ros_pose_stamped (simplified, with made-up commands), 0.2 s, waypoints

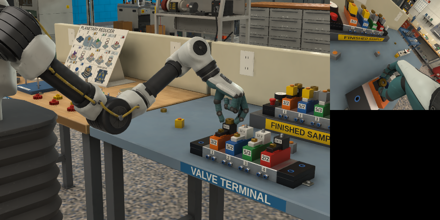R 598 -331 113, 0 0 -100, 56 -83 -1, 28, tips 14 25 124, 24 68 125, 6 68 126, -10 40 60, -22 40 54. Base. Camera -464 -1200 513, 65 71 -26, 73 -68 -1
pose: {position: {x: 0.5977, y: -0.3305, z: 0.1127}, orientation: {x: -0.957, y: -0.290, z: 0.002, w: 0.003}}
gripper: {position: 0.0279}
thumb: {thumb_x: 0.0143, thumb_y: 0.0252, thumb_z: 0.1244}
index: {index_x: 0.0241, index_y: 0.0680, index_z: 0.1254}
middle: {middle_x: 0.0064, middle_y: 0.0682, middle_z: 0.1257}
ring: {ring_x: -0.0098, ring_y: 0.0403, ring_z: 0.0603}
little: {little_x: -0.0218, little_y: 0.0402, little_z: 0.0544}
base: {forward: 0.0000, left: 0.0000, turn_left: 0.000}

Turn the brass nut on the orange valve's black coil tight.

pose: {position: {x: 0.5977, y: -0.3305, z: 0.1127}, orientation: {x: -0.854, y: -0.521, z: -0.001, w: 0.000}}
gripper: {position: 0.0272}
thumb: {thumb_x: 0.0143, thumb_y: 0.0257, thumb_z: 0.1243}
index: {index_x: 0.0241, index_y: 0.0679, index_z: 0.1254}
middle: {middle_x: 0.0064, middle_y: 0.0681, middle_z: 0.1257}
ring: {ring_x: -0.0104, ring_y: 0.0405, ring_z: 0.0627}
little: {little_x: -0.0221, little_y: 0.0399, little_z: 0.0566}
base: {forward: -0.0001, left: 0.0000, turn_left: 0.000}
